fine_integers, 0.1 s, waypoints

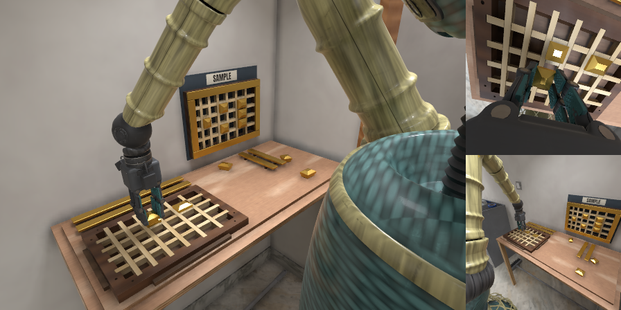R 642 -21 104, 0 -2 -100, -22 -97 2, 33. Camera 96 336 533, 55 -73 -41, -81 -59 -3
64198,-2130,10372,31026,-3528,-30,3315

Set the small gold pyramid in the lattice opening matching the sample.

65586,888,10446,31179,-3256,21,33
